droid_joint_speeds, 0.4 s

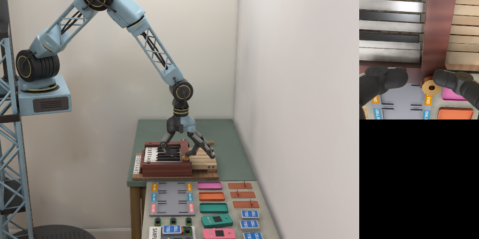R joints 57 47 26 109 -36 33 11, 565 -376 89, 0 0 -100, 95 -30 0, 31, tips 0 -26 157, 30 124 157, 0 28 160, -30 124 157. Torso joints 581. Camera 5 -2009 833, 30 90 -32, 95 -32 0

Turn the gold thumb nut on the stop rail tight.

[0.10, 0.04, 0.05, -0.07, -0.05, 0.05, -0.20, 0.85, 0.000, 0.000, 0.000, 0.000, 0.000, 0.000, 0.000, 0.000, 0.000, 0.000, 0.000, 0.000, 0.001]
